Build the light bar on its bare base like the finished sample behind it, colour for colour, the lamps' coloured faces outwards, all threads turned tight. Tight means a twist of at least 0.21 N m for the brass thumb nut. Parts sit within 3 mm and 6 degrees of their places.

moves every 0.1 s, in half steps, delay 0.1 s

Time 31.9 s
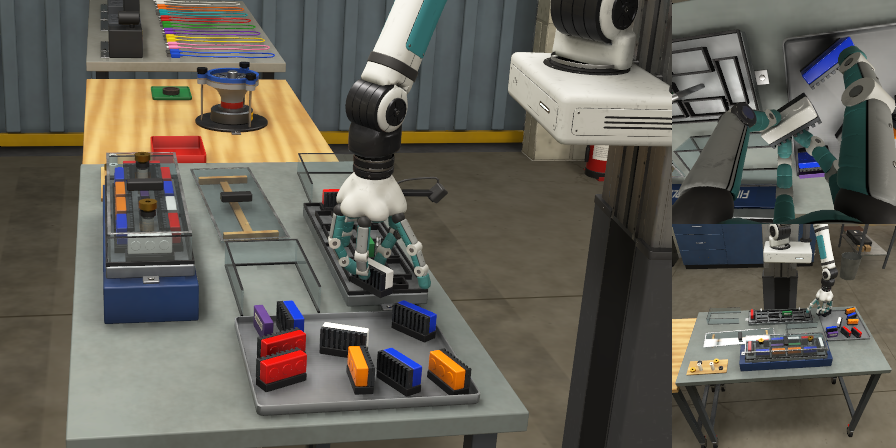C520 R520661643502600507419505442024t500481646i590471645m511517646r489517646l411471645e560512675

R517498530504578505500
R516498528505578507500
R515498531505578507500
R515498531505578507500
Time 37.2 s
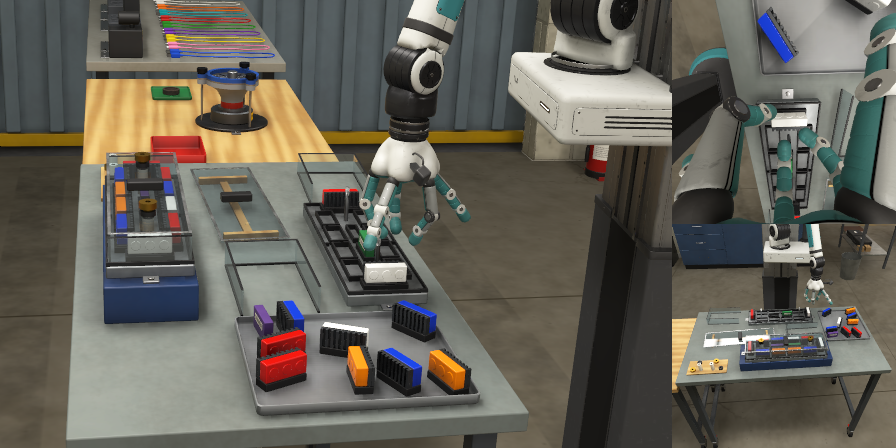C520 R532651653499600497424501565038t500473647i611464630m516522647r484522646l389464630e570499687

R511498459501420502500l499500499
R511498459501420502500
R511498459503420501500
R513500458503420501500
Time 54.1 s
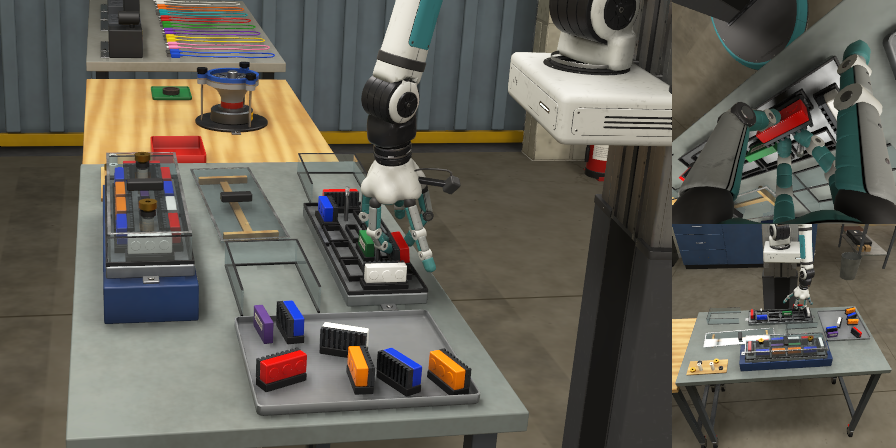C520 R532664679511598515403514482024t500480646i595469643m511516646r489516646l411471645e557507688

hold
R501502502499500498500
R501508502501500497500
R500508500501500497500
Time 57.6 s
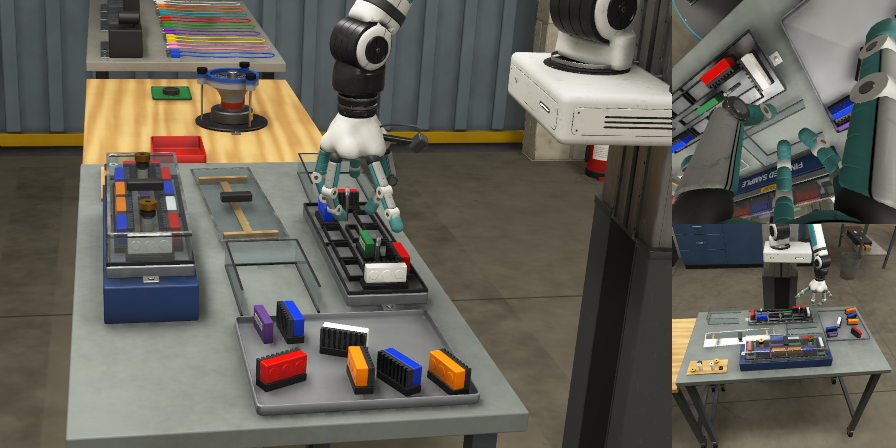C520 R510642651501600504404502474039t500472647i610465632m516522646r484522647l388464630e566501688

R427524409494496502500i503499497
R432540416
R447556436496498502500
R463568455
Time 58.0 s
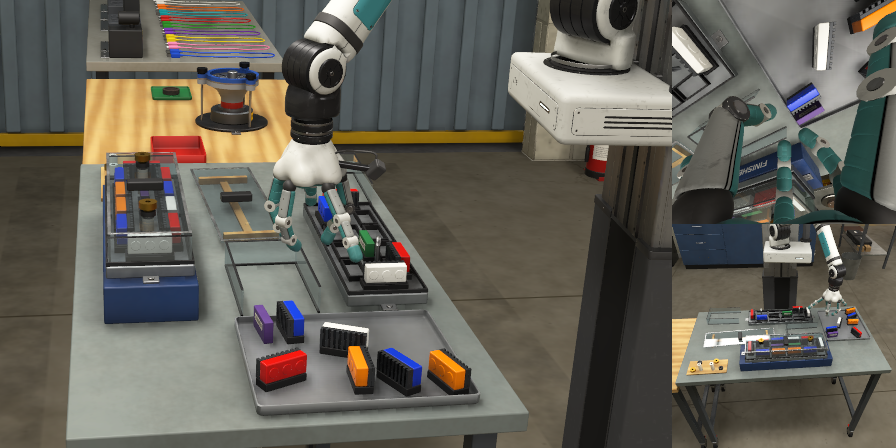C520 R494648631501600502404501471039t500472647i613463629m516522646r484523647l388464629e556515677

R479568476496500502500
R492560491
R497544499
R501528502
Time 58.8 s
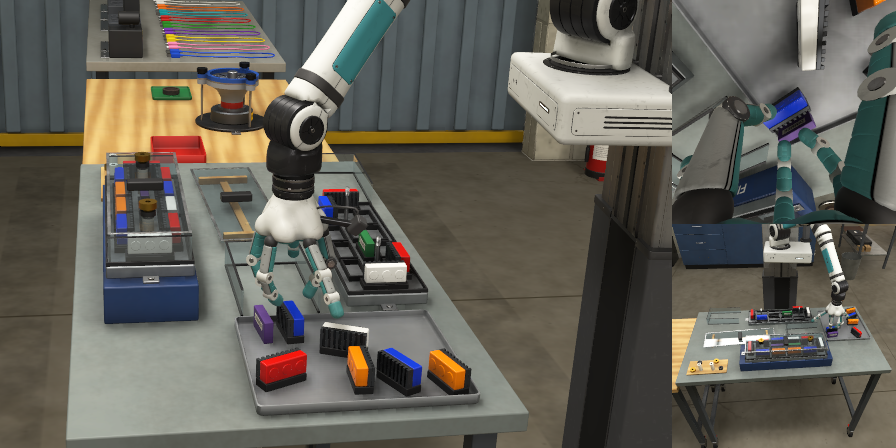C520 R490665626500600500404500471039t500472647i613463629m516522646r484523647l388464629e548531670

R501514502
R502528504
R502532504
R502526504t500502500m499499500r501498500
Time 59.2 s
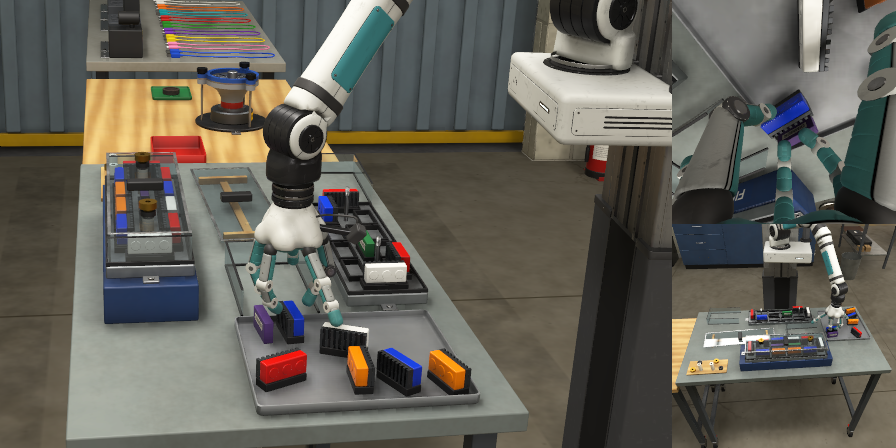C520 R490669626500600500404500471039t500472647i613463629m516522646r484523647l388464629e547533670

R503514503t500505500m497496500r503495500
Rt500509500m495493500r505493500
Rt500508500r503496500
Rm497495500r503495500
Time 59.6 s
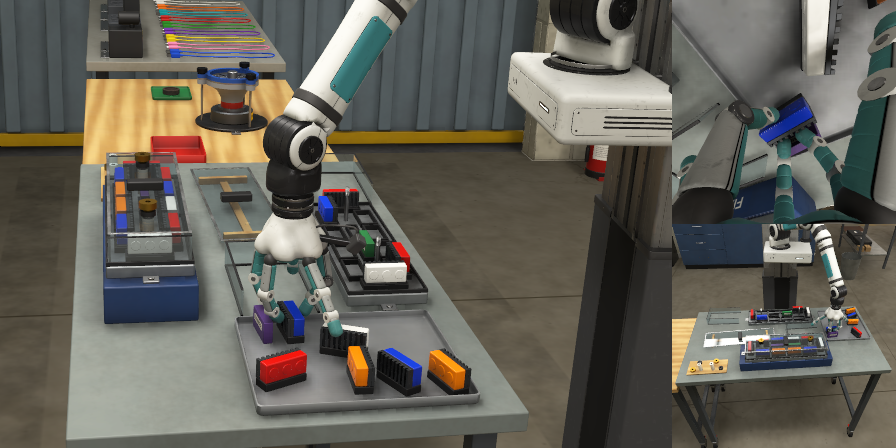C520 R490672626500600500404500471028t500478647i613463629m513518647r487518647l388464629e546536669

R501498502t500504498i499500501m498497498r502496498
Rt500510494i495501504m495492495r506491495l503501503
Rt500517490i494502505m492488491r509487491l505502505
R501494502t500518489i494502505m491487491l506502505
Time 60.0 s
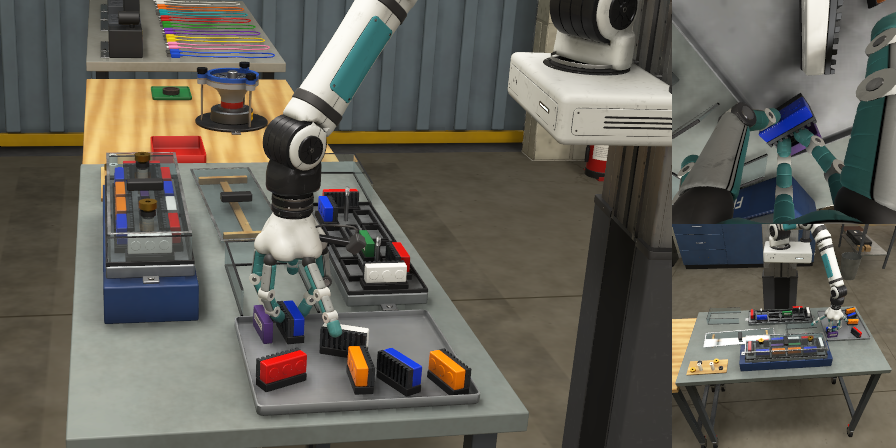C520 R490673626500600500404500471025t500479647i610464631m511517647r488517647l389464631e546536669

R501480502t500518490i494502505m492487492r509487492l506502505
R502462504i494502505r508487492l506502505
R505440507500494500500i494502504l506502504
R507422512500482500500i494502504r507486492l506502504
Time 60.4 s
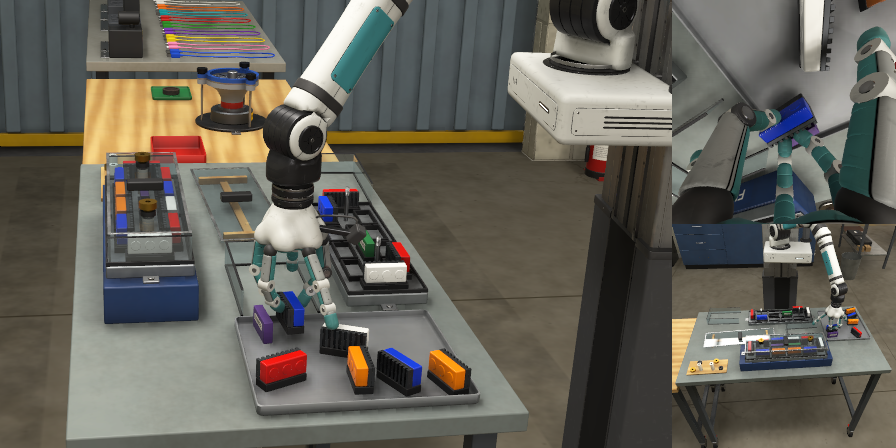C520 R490667626500600500404500471024t500480646i603466637m511517646r489517646l396467637e547533670

R515418524501458497500i494502504l507502504
R520426537501436497500i493502504l507502504
R522444543501426497500i493502504l507502504
R521462545500424496500i494502503l507502504
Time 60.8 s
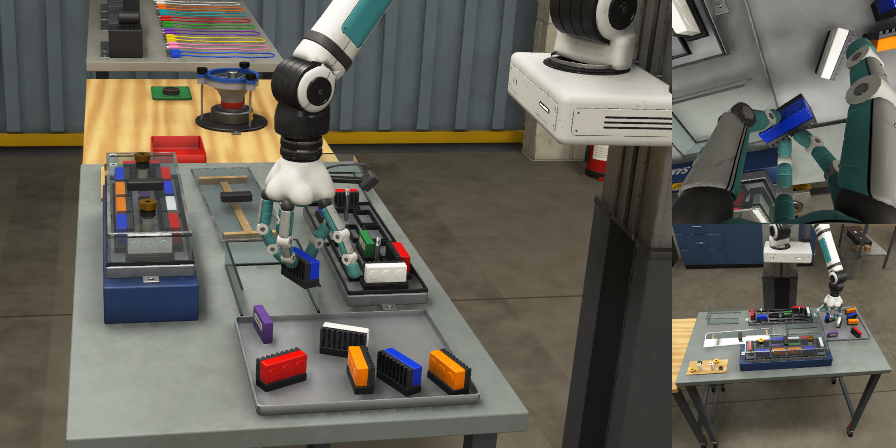C520 R493651632501600501421501439024t500480646i595469642m511517646r489516646l405469642e552520675

R523476544502422495500i495502502m494486493
R523482544502422495500
R525488544500422496500
R524492546500422494500
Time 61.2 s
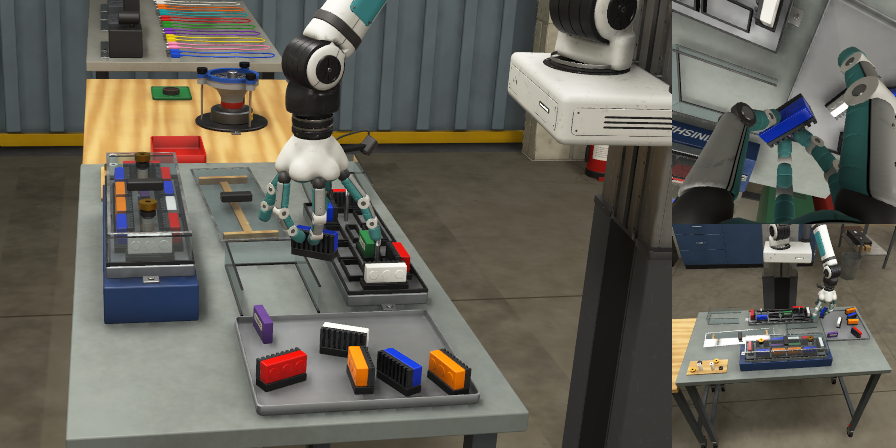C520 R498647641504600503468504405024t500480646i589471645m511516646r489517646l410471645e555513680

R524494546500422494500
R523496544498422494500
R525496544497422493500
R526498546499422492500
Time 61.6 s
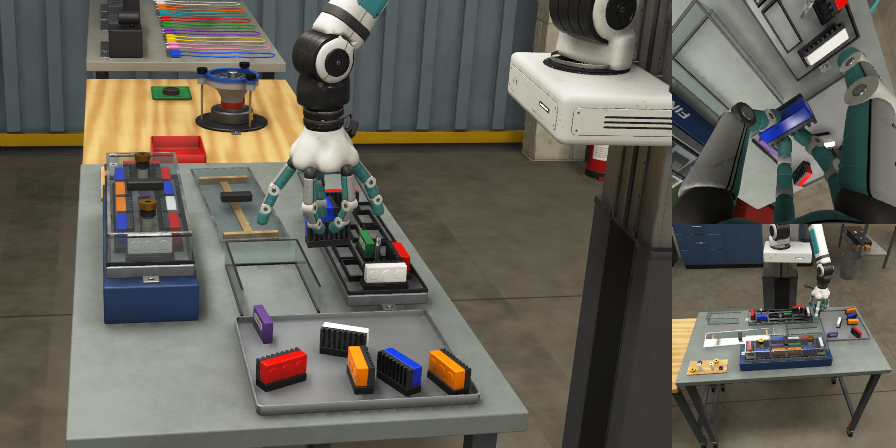C520 R503646650506600504526502403024t500480646i589471645m511516646r489517646l410471645e557509685

R524500546497422493500r506486492l501500500
R524502546497422493500
R523504544497422493500
R525508544495422493500
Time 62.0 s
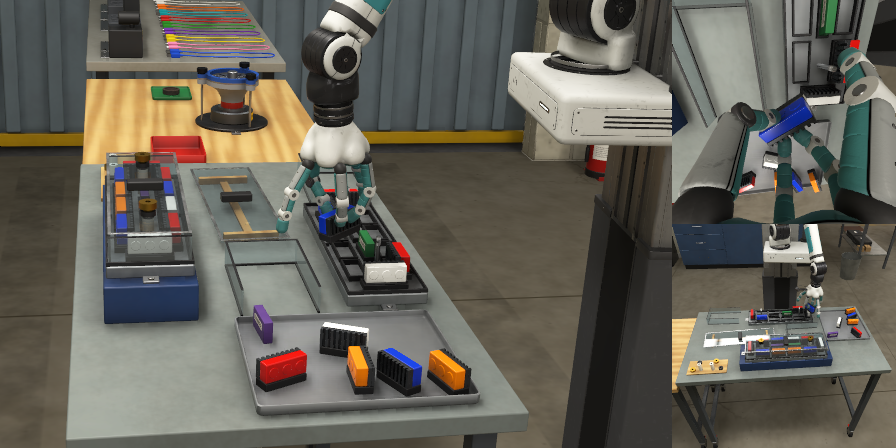C520 R508647660509599506575497434024t500480646i589471645m511516646r489516646l411471645e558506688

R524514546494422492500
R524518546494424492500
R522528543494430492500
R520536537495438493500
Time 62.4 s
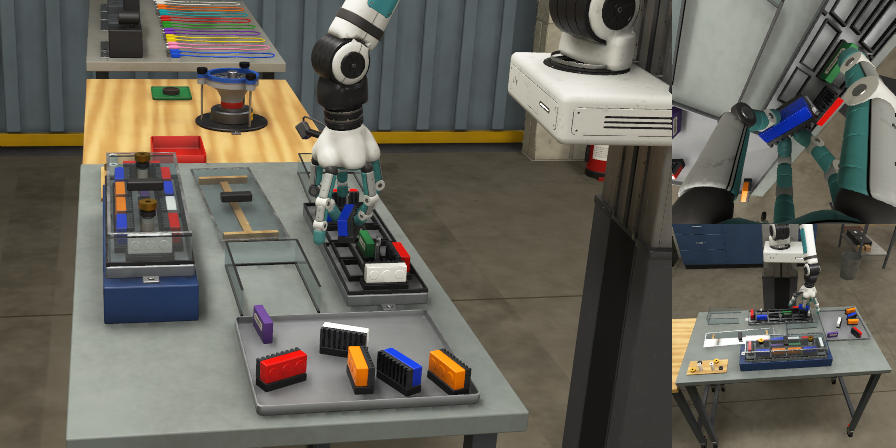C520 R513651669511599507598490485024t500480646i589471645m511516646r489516646l411471645e558505691

R516546528496452495500
R513552521498468496500m495485492r505485492
R507544512499484498500
R502530506
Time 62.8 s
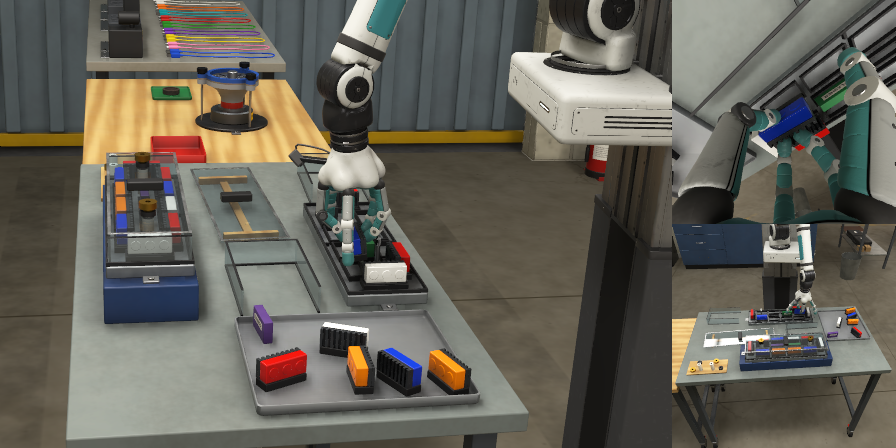C520 R516661675513599509598486516024t500480647i589471645m511516646r489516646l411471645e553509691

R502514504
R501504502500500500500
R503498501
hold
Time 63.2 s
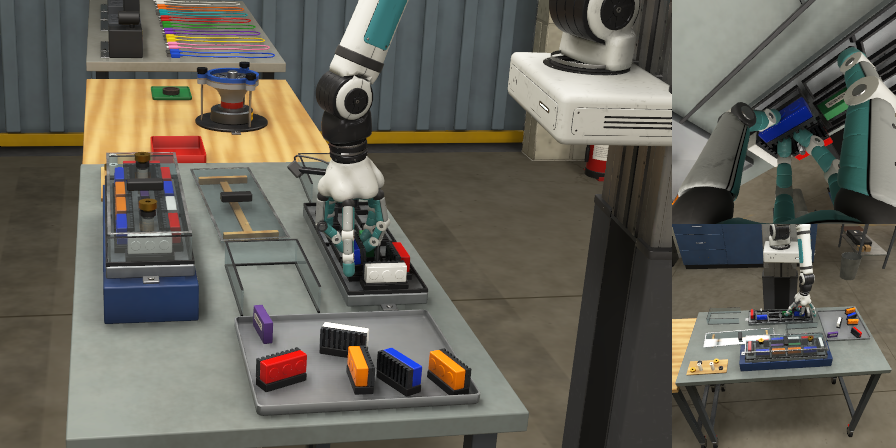C520 R516664675513599509597486518024t500480647i589471645m511516646r489516646l411471645e551512690

hold
hold
R502500504498500501500
R500504504
R499508503
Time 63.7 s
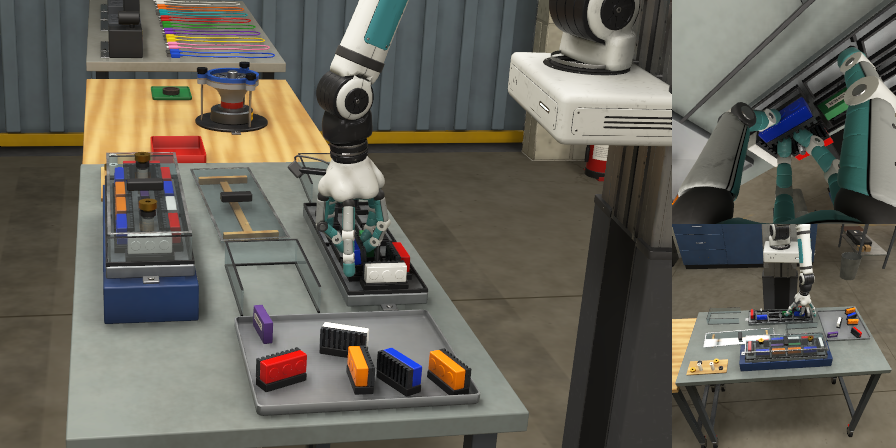C520 R516665675512599508597486518024t500480647i589471645m511516646r489516646l411471645e550512690

R497506499
R496502495498498501500
R501500497494498507500
R506502504489500515500
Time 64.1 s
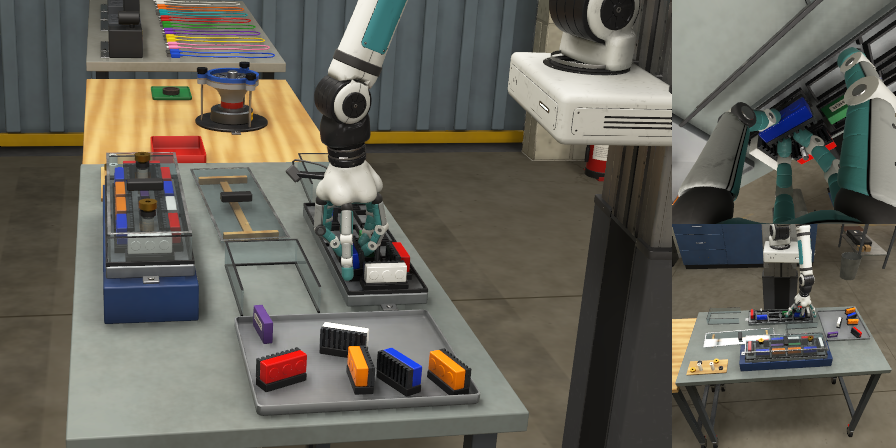C520 R515666674512599508597487519023t500480647i589471645m511516646r489516646l411471645e550513690

R508504508487502516500
R508506508489500515500m496486493r504485493
R507506506494500511500
R504506505496500506500
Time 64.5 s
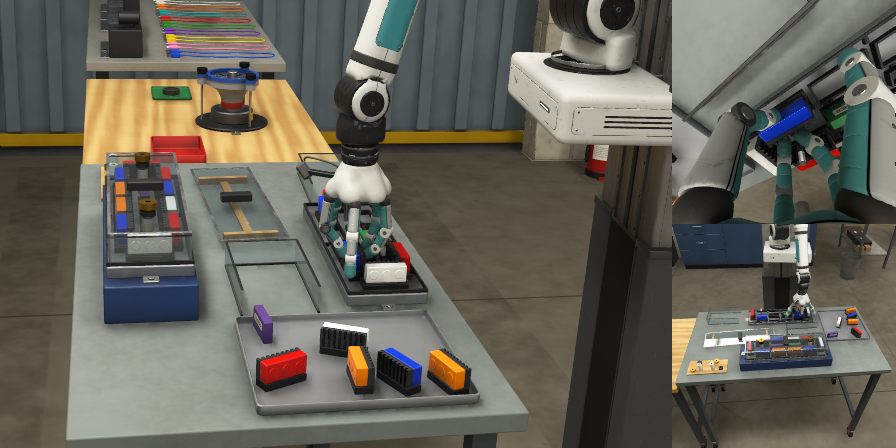C520 R516668675501600500598499519023t500480647i589471645m511516646r489516646l411471645e551511692

R503504503
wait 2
R502498504m495488494r505487494
Rt500509496m498493497r502493497
Rt500499500m500499500r500499500
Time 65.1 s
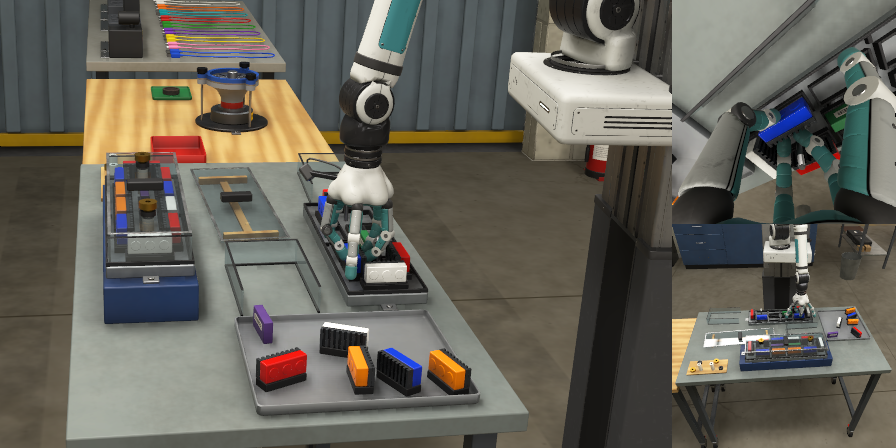C520 R516668675500600499598500519023t500480647i589471645m511516646r489516646l411471645e551511692

R501496502m501500500r500500499
Rm501501500r499501500
Rt500500499
Rt500499500i502499499m501501500r498501500l498500499
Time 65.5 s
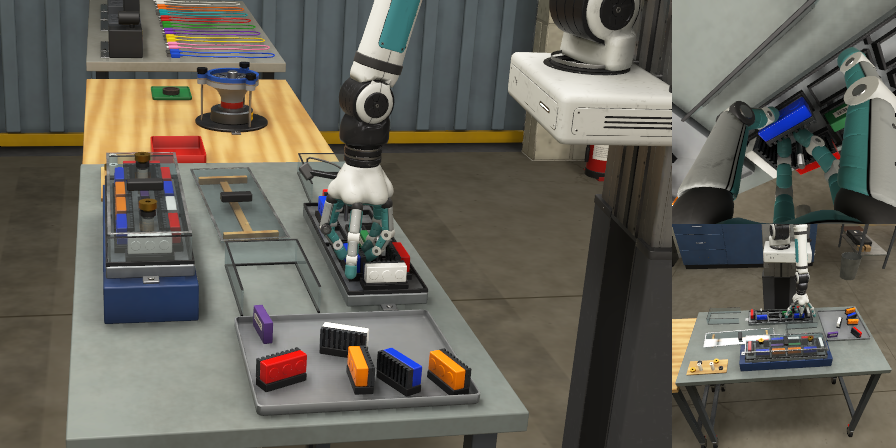C520 R516668675500600499598500519027t500477647i589471645m512517646r488517646l411471645e551511692

R501498502t500496500i504499498m504504500r496504500l496499498
R501496502i511496494m505505500r496505500l488496493
R501484502t500498499i513496492m503503500r498503500l487496492
R500470500t500504499i519494487m499498500r501498500l481494486
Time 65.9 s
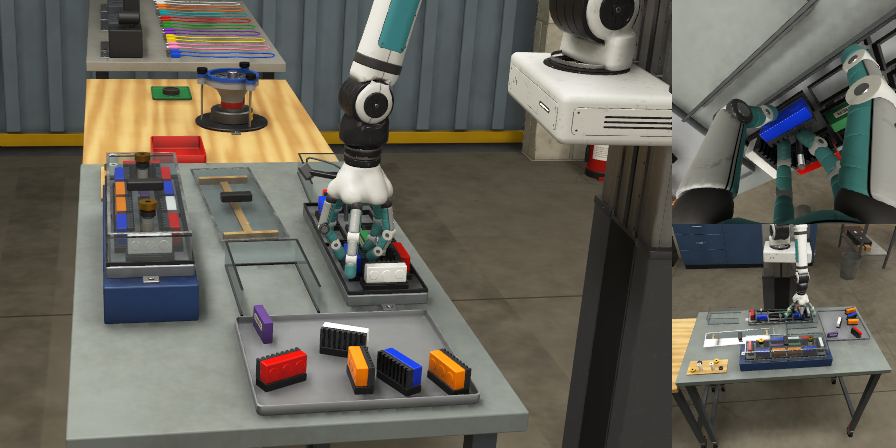C520 R516668675500600499598500519035t500474647i594470642m515521646r485521647l406470643e551511692

R496450495t500503499m499499500r501498500
R489436485500498500500t500508497i506498496m497495498r504495498l494498496
R472432460500494500500t500502500i503499497m499498500r501498500l496499497
R455438434502492499500t500501500i501500499m499499500r501498500l499499499
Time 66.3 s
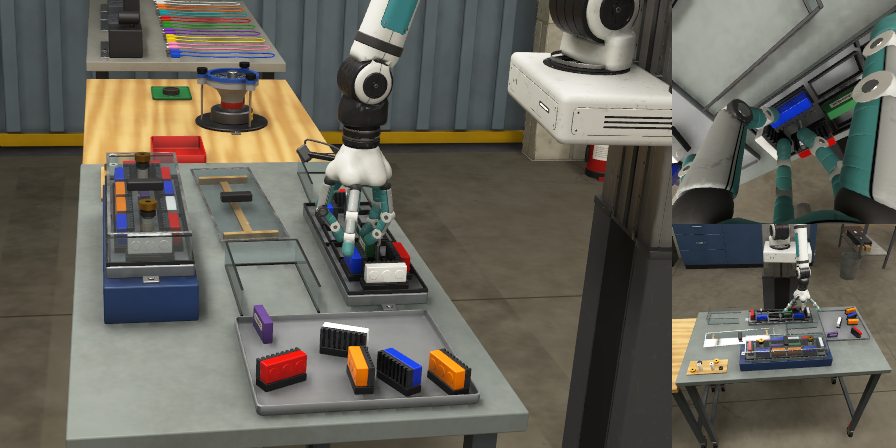C520 R515658674500600499598501519031t500478646i612464630m514520646r486519646l389464630e557505694

R440456415502492499500t500506497i499500501m496495497r504495497l503501503
R432476405500492500500t500499501i501500499m499499500r501500500l499500499
R428490402500492500500t500501500i499500500m499498500r501498500l501500500
R428498402500494500500t500496502i501500499m502503502r498502502l499499499
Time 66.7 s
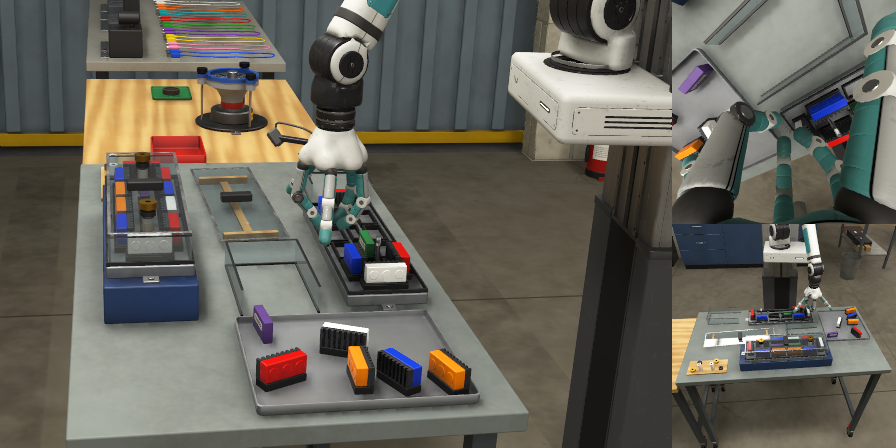C520 R502649656500600500597500525021t500482644i612464630m511516644r489515645l388464631e558506688

R431512403498494501500t500498501i503499497m501501501
R436524410498494501500i504499496
R447542427
R461554445i503499497l499500499
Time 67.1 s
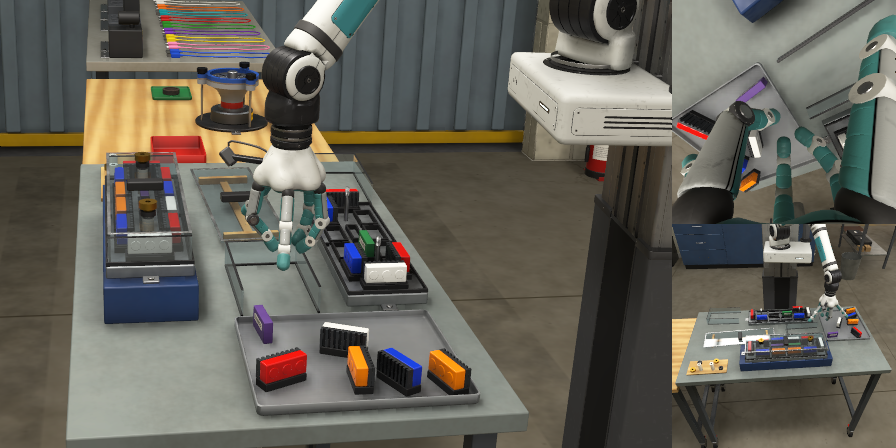C520 R487652635501600500596499530027t500479646i611464631m513518646r487517646l388463630e550521678

R478558468
R490554487
R497542497l498500498
R500528500
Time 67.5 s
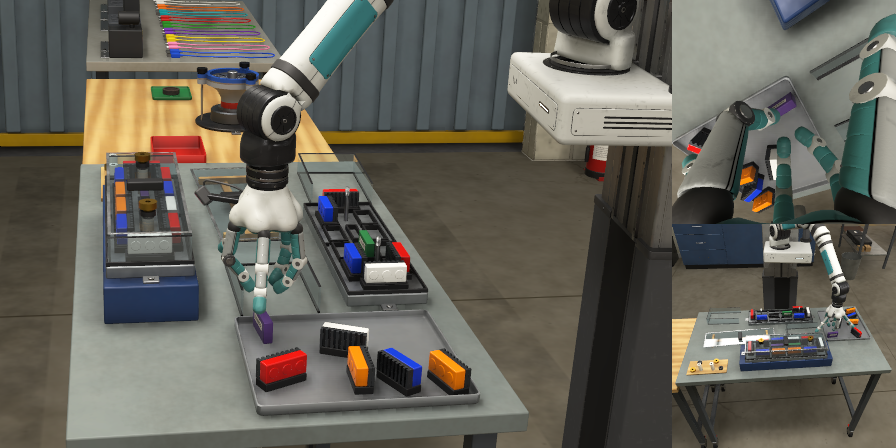C520 R481664626501600500595499530027t500479646i611464631m513518646r487517647l389464631e545535672

R501512502
R503502503l497499497
R503498503500498500500
hold
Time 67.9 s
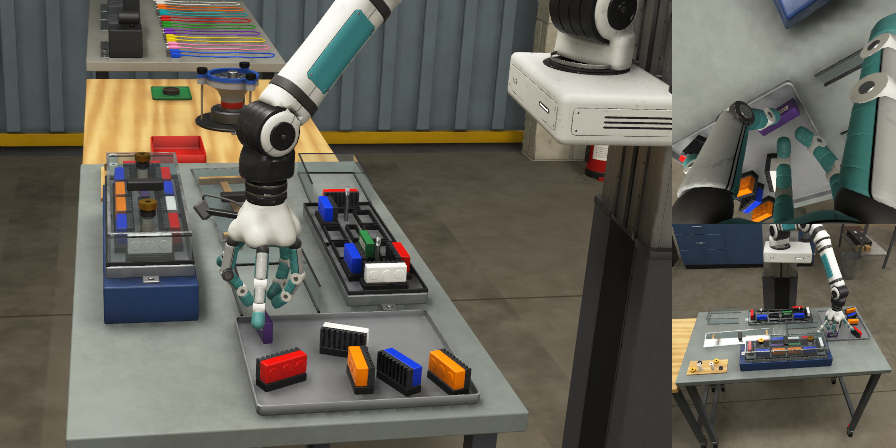C520 R481668626500600500595500530027t500479646i611464631m513518646r487517647l389464631e544538671

hold
R501512502500502500500
R501526502t500501500i501499499m499499500r501499500l499499499
R501532502t500504500m497497500r503496500
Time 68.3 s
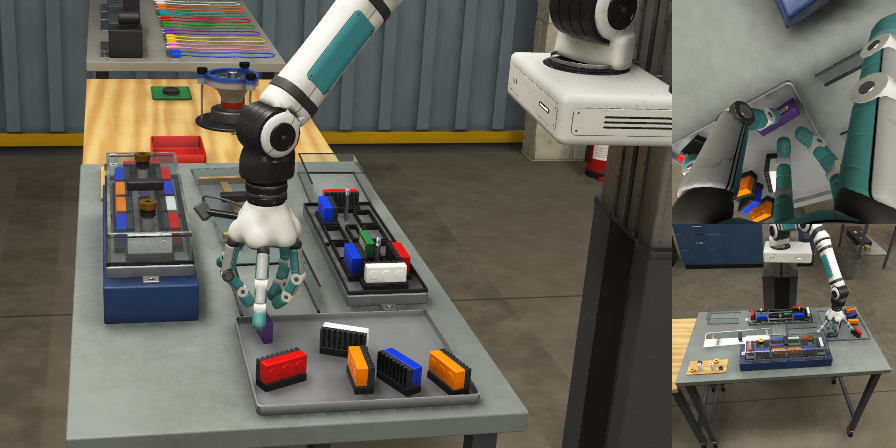C520 R481669626500600500595500530027t500479646i612464631m513518646r487517647l388464630e543539671

R501526502m497496500
R502514504t500504500i501500499r503496500l499500499
Rt500504500m497496500r503496500
R502496504499502503500t500504500m497496500r503496500
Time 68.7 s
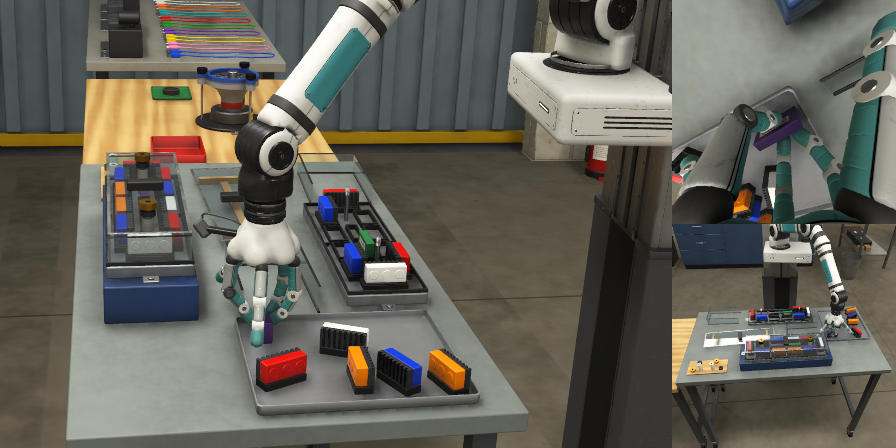C520 R481675626501600500595499530018t500483646i612463630m510514646r490513647l388463630e542543670

Rt500504500m497496500r504495500
R503498501500500500500t500501500m500499500r501498499
Rt500507495i501500499m497495496r504494495l500500499
Rt500514491i498501502m493490493r507490492l503501502
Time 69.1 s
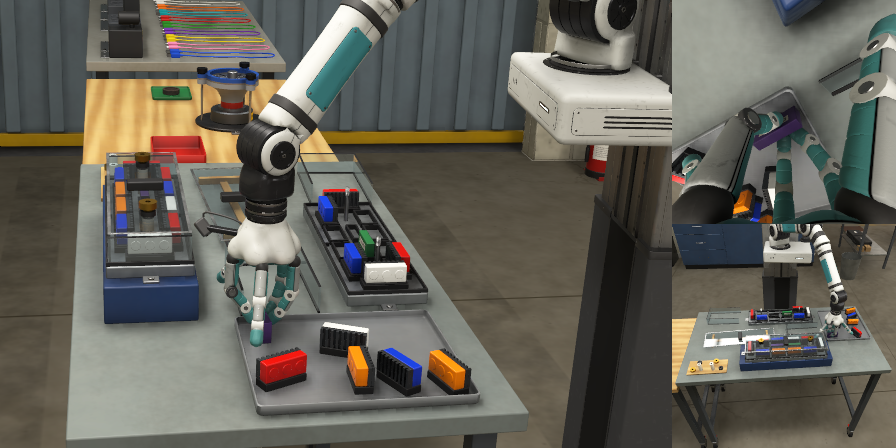C520 R481675626500600500596500529014t500484648i611464631m508512647r492511648l389464631e542543670

R501496502t500518489i495502504m492488491r509487490l505502505
R501480502t500516490i493502506r508487491l505502504
R502462504i494502505l504501503
R505438507500504500500i494502505l504501503
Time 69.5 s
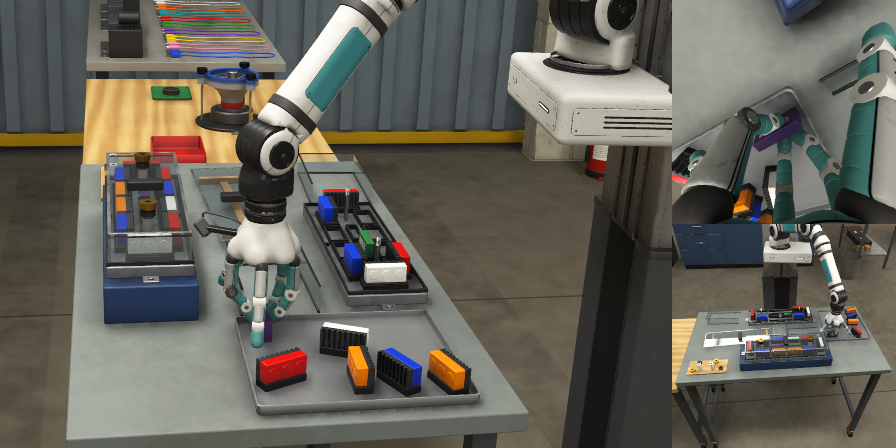C520 R481673626500600500596500529010t500486646i605466636m507511646r493511646l396466637e543540671

R507420517500514500500i496501503l505502504
R516408539501536497500
R526410561503556497500r507487492l501500501
R529426574503568497500
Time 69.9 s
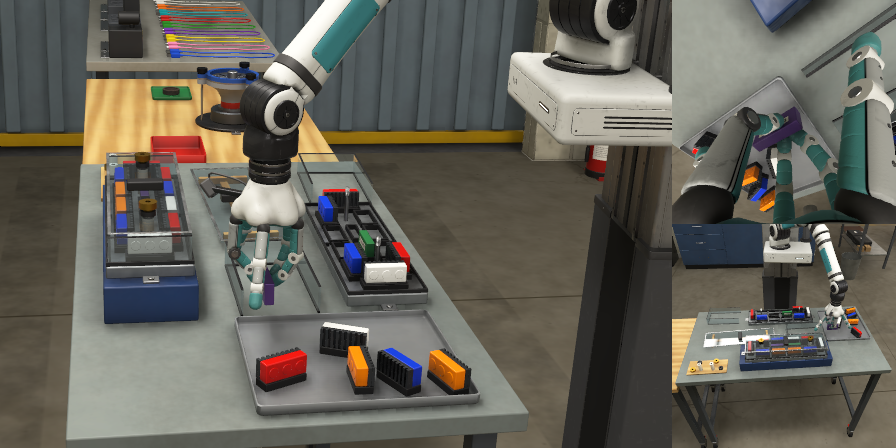C520 R482658630500600500599499517010t500486646i601467639m507511646r493511646l400468640e546529674

R532448580505576496500
R532466582505578496500
R534478579505578496500
R534484579507578495500t500516490i499500501m494488492
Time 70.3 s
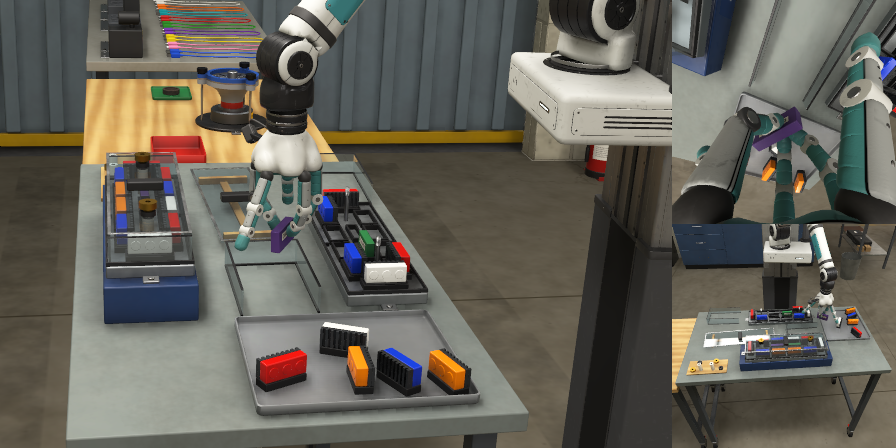C520 R489646646503600502593498463010t500486646i601467640m507511646r493511646l401468641e552515684

R532488580507578497500
R532494580508578499500
R531496578508578499500
R530498576510578498500m495488493r506486491
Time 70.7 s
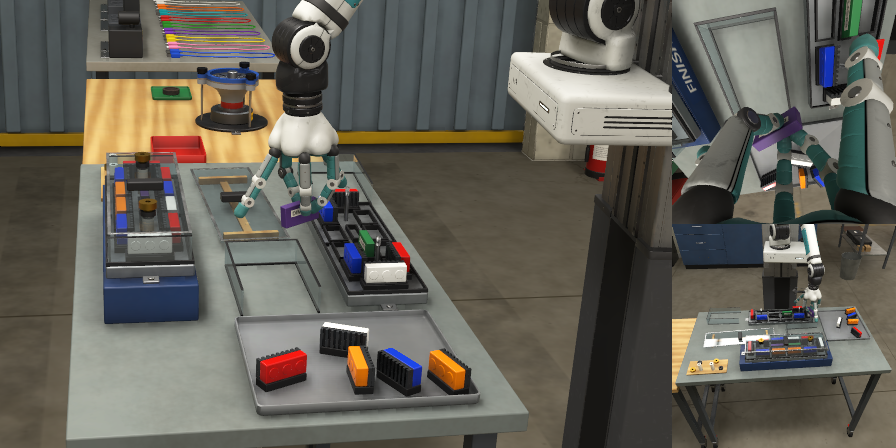C520 R495644663507600503556499417010t500486646i599468640m507511646r493511646l401468641e555507692

R532498575510578498500
R532500575510576498500
R530500576511576500500
R530504576512578502500
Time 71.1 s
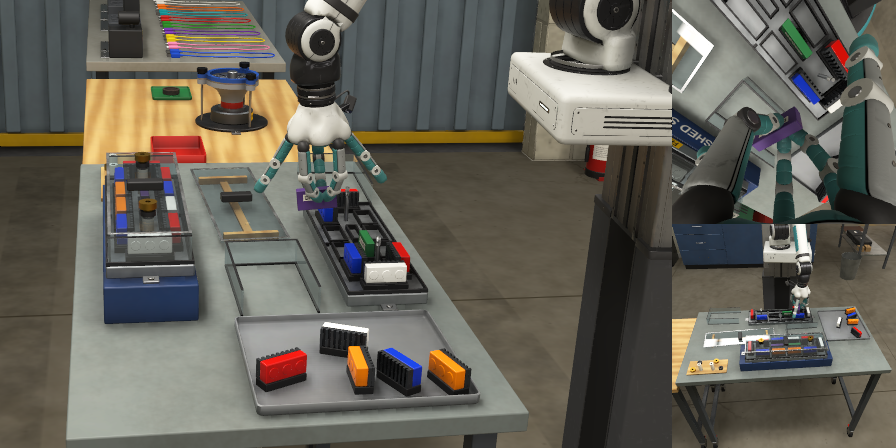C520 R502644679511599505501505400010t500486646i599468640m507511646r493510646l401468641e557503699

R529506574512578502500
R530510572513576499500
R530514572513576501500
R530522572514576503500
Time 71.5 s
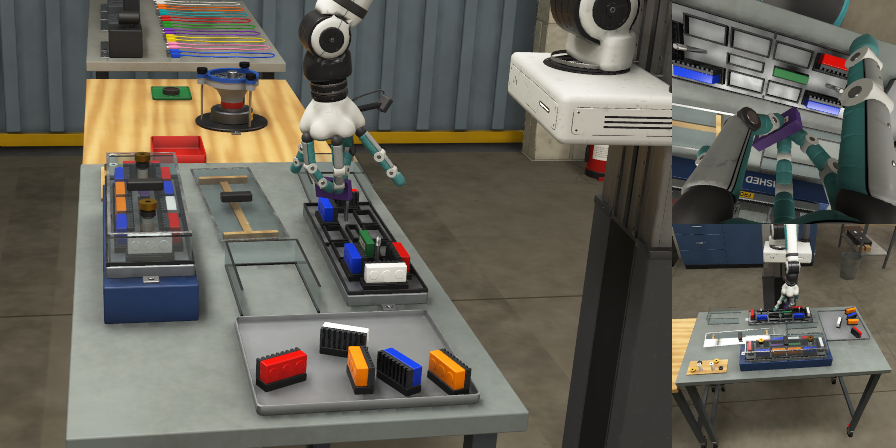C520 R508646695514599507446513417010t500486646i599468640m507511646r493510646l401468641e557501706

R528530571514576503500
R525542563513570501500
R523552555512560502500
R517560541510544502500
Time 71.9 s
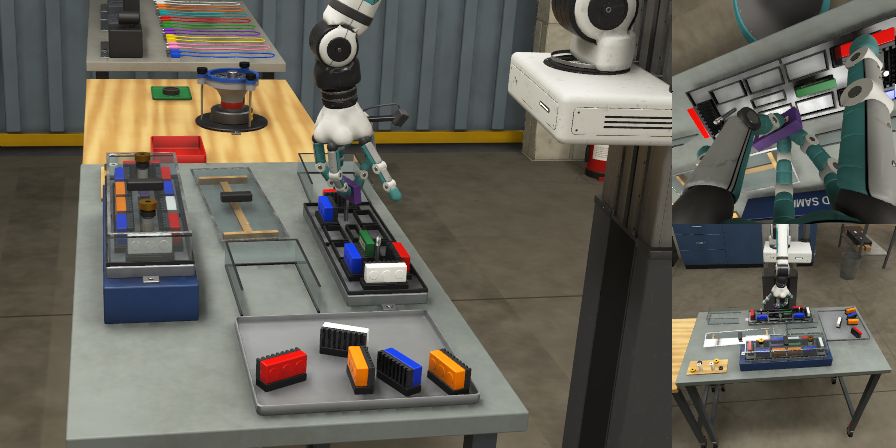C520 R514653710517598508411519459010t500486646i599468640m507511646r493510646l401468641e554503712

R511560526507528501500r505486492
R505546511503512501500
R504530505
R503514501
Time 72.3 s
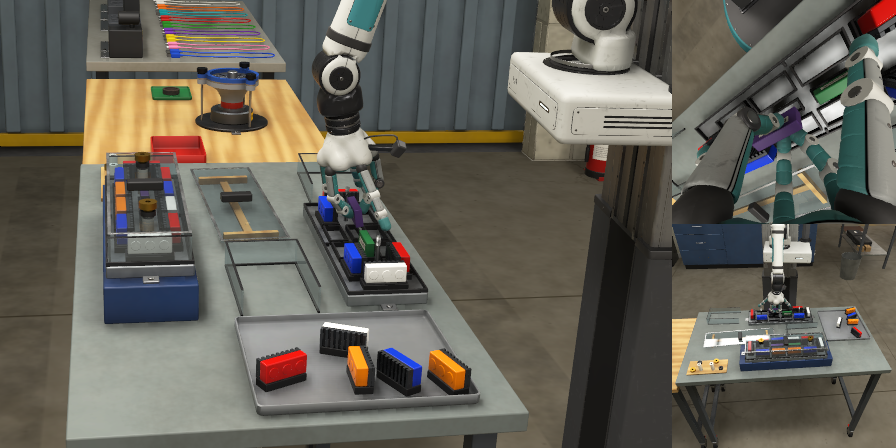C520 R516665716518598509404519482010t500486646i599468640m507511646r493510646l401468641e546510714

R503504501500500500500
hold
hold
hold
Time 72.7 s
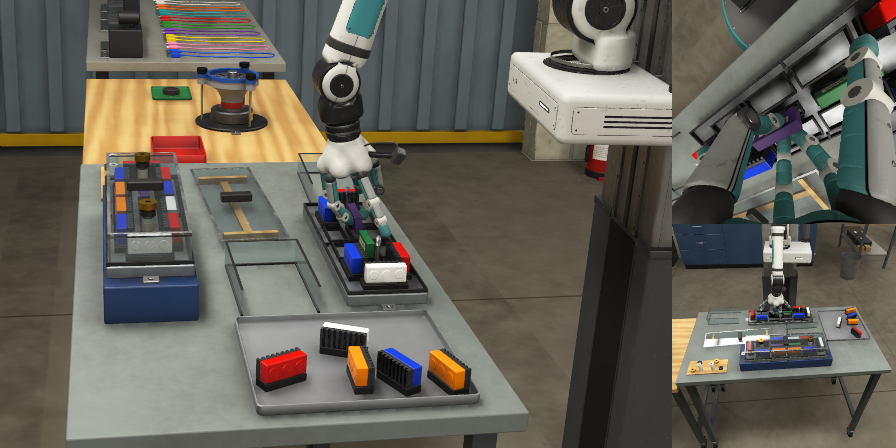C520 R516667716518598509404519482010t500486646i599468640m507511646r492510646l401468641e545512714

R501502502501498502500
R500508500502498504500
R501508497502498504500
R498504496
R496502495499500503500m496488493r504485492
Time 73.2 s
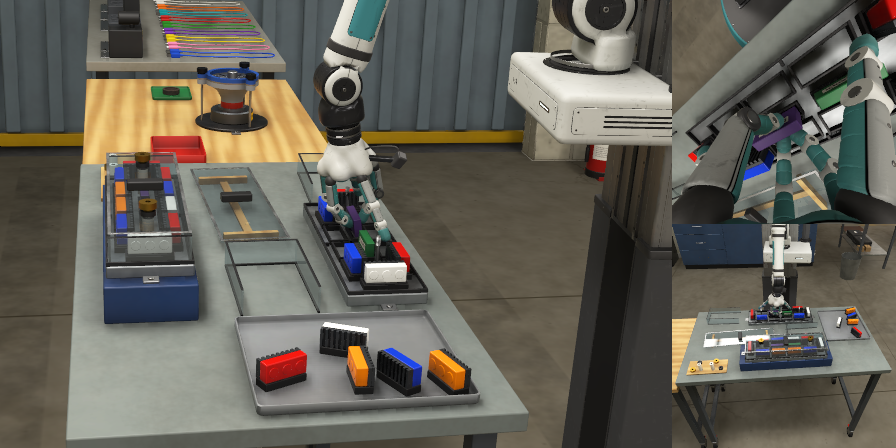C520 R516669716516598510403518481010t500486646i599468640m507511646r492510646l401468641e544513713

R502500499494500511500
R505502502489500520500
R509504505487500525500
R509504507488500523500
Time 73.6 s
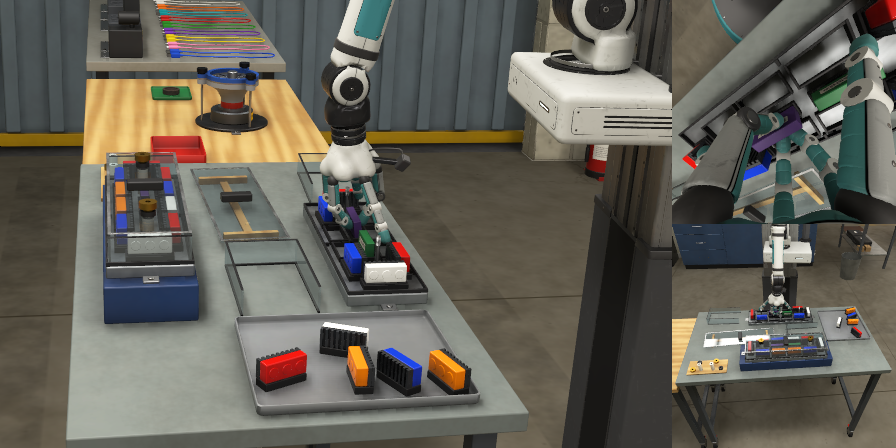C520 R516669715509599506402510480010t500486646i599468640m507510646r492510646l401468641e545511714

R507506506493500514500
R504508505
hold
R503500501
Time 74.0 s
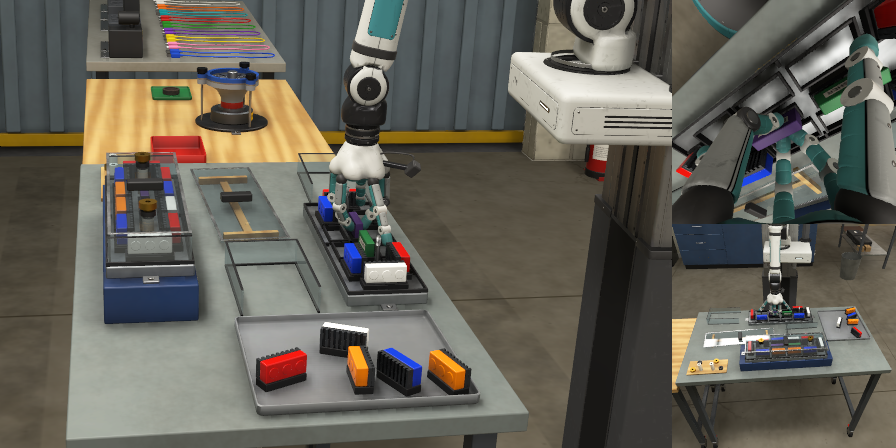C520 R517671716499600501402499480010t500486646i599468640m507510646r492510646l401468641e546510717

hold
hold
Rt500509495m499494497r502493496l499500500
R503498501t500500499m500499500r500499500
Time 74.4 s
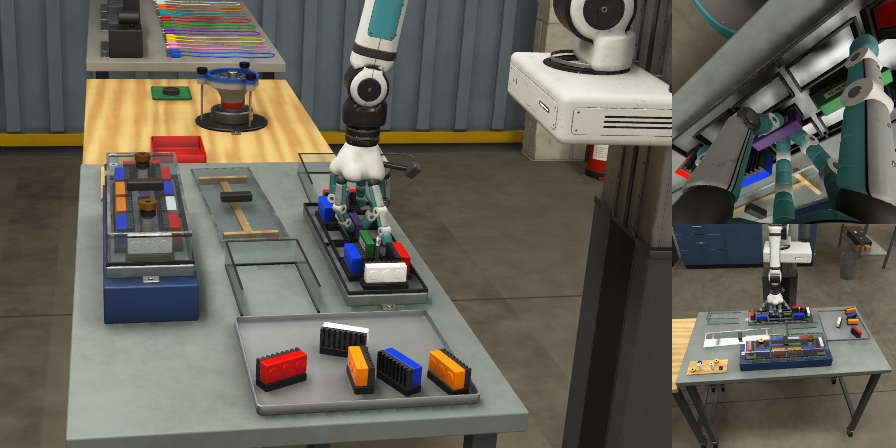C520 R517671716499600501402499480010t500486646i599468640m507510646r492510646l401468641e546510717

Rt500499500m500501500r499500500
Rm500501500r499500500
Rt500500499m501501500r499501500l501500501
R501496502t500499500l500500501
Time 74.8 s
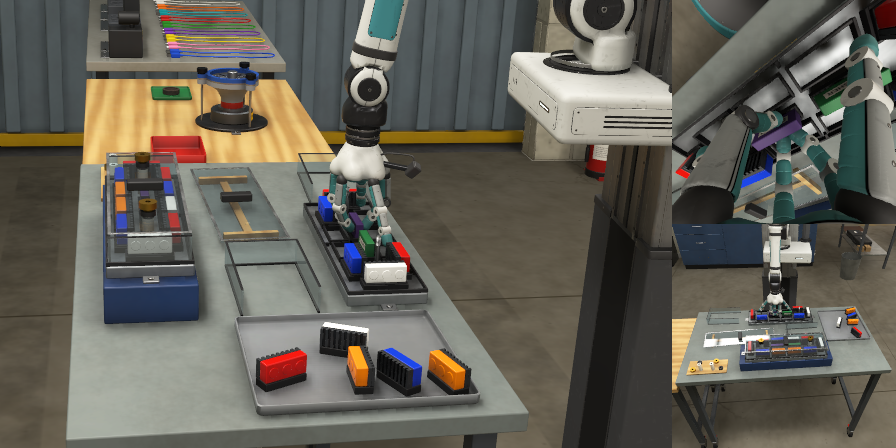C520 R517671716499600501402499480014t500483646i599468640m507512646r491511647l401468640e546510717

R501484502t500496500m503503500r497503500
R501468497t500499500m501501500r498501500
R498450486500502500500t500496500i503499498m503504500r497504500l497499498
R494438466500504500500t500494500i507498494m505506500r496507500l494498496
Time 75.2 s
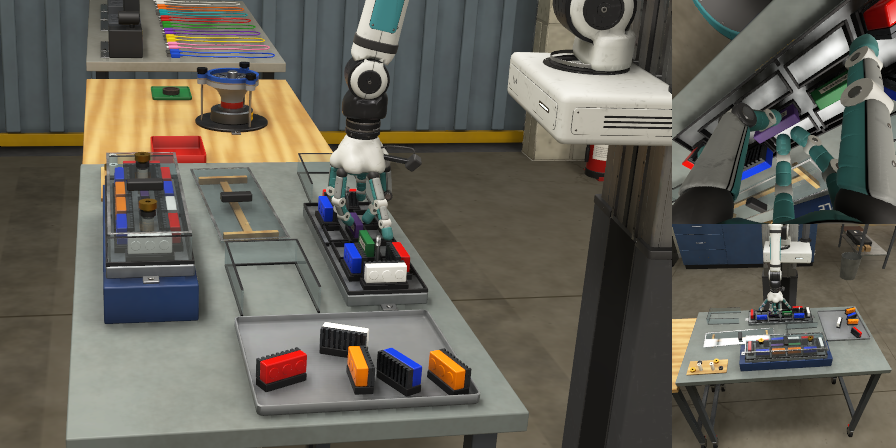C520 R517667715498600501402499480019t500481646i599467640m509514646r489513647l402468641e548508716

R487438434500510500500t500492500m506508500r495509499l489497491
R481446404499516498500m505506501r496507500l492497493
R478460386501518497500i511497491l494498495
R474472378501522497500
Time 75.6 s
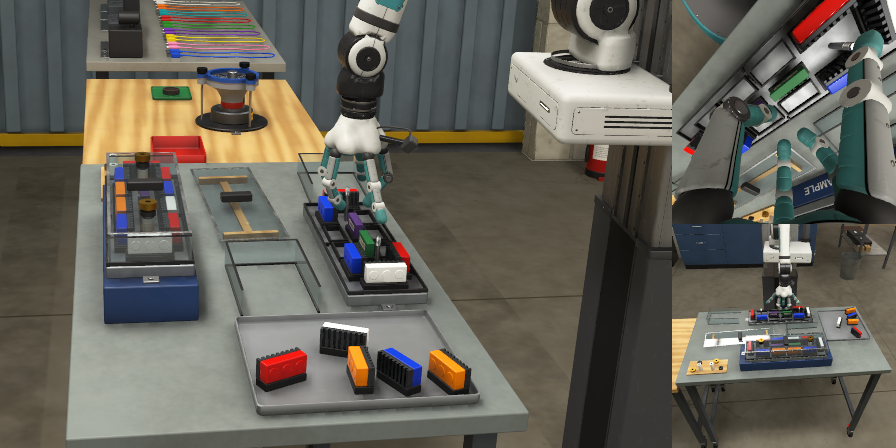C520 R513654699499600502401499489037t500473646i602467638m515521646r485521646l396466637e557500709

R476482376499524498500i509497492
R475486374499526498500i504499496l496499497
R475490374499528498500i502499497l496499497
R475494374499532498500i503499497l496499497
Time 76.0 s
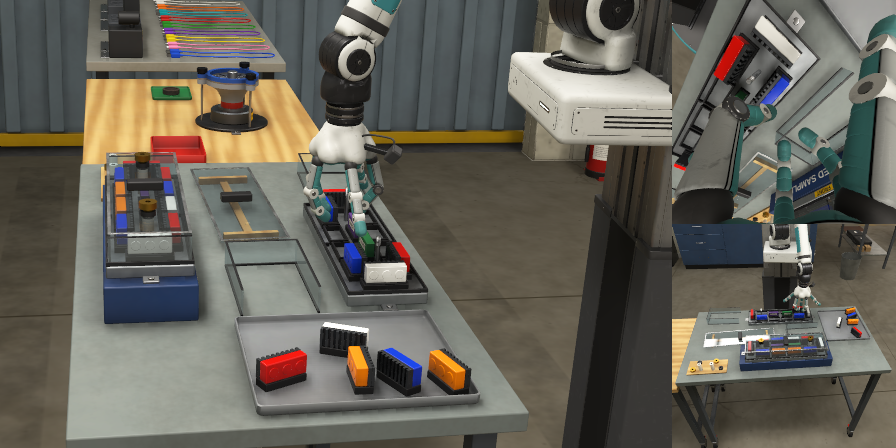C520 R508651671501600503400501508038t500473646i610464632m516522647r484522647l393465634e559502696

R476498376500534500500i502499498l496499496
R473498375500534500500l496499496
R473500375500536500500i503499497l497499497
R476500376500538500500
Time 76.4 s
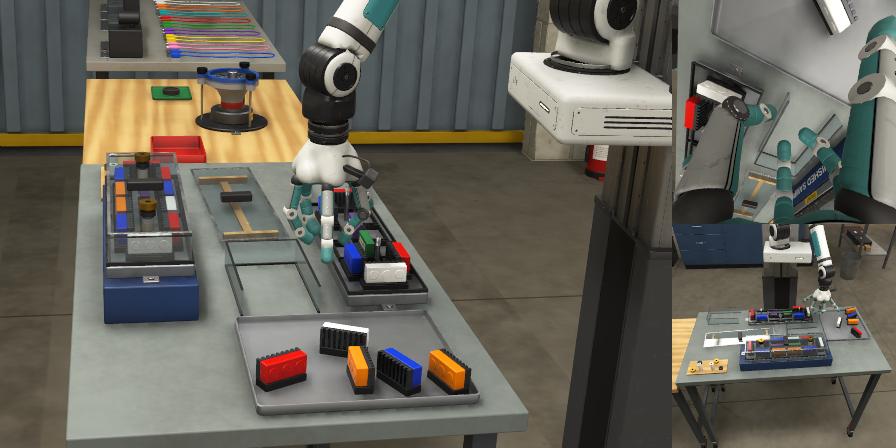C520 R502650643503600504405501533038t500473646i610464632m516522647r484522647l388464630e557511682

R476504376500538500500
R476506376500538500500i503499497
R474510376500540500500
R475516380500540500500
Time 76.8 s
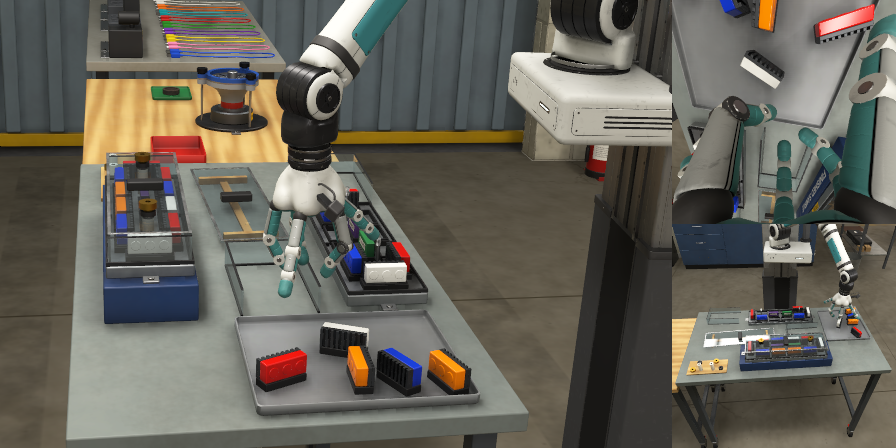C520 R496652616505600505419501558038t500473646i611464631m516522647r484522647l388464629e554524669

R479522394500536500500
R481528410501532502500
R485534435499524503500
R491540458498516501500
